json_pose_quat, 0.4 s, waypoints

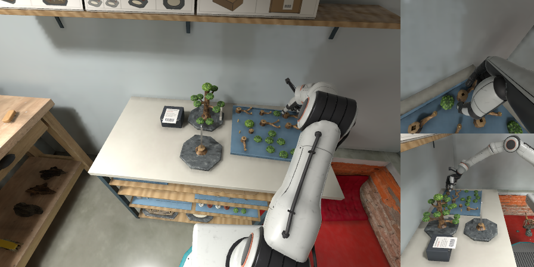R 832 -346 70, 31 20 -93, 47 -88 -3, 32, tips 21 30 177, 22 103 178, 8 62 105, -14 57 94, -30 56 85. Base. Camera 20 157 786, 65 2 -76, 3 -100 0
{"arm": {"position": [0.832, -0.346, 0.070], "rotation": [0.061, -0.954, -0.233, -0.177], "gripper": 0.032, "thumb": [0.021, 0.030, 0.177], "index": [0.022, 0.103, 0.178], "middle": [0.008, 0.062, 0.105], "ring": [-0.014, 0.057, 0.094], "little": [-0.030, 0.056, 0.085]}, "base": [0.000, 0.000, 0.000]}

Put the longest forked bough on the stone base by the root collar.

{"arm": {"position": [0.840, -0.352, 0.034], "rotation": [0.063, -0.954, -0.233, -0.176], "gripper": 0.031, "thumb": [0.022, 0.029, 0.177], "ring": [-0.014, 0.057, 0.093]}}
